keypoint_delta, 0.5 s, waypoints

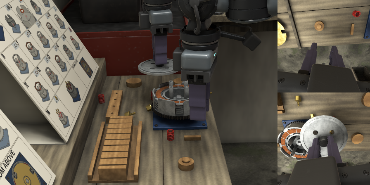R 36 340 999, 0 100 1, -12 -1 99, 19. L 97 349 719, 0 100 0, 30 -1 95, 30. Base. Camera 468, -2 40 92, 100 5 0

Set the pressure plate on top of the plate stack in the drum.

R539506422498499518502500481 L500500500 B500500500
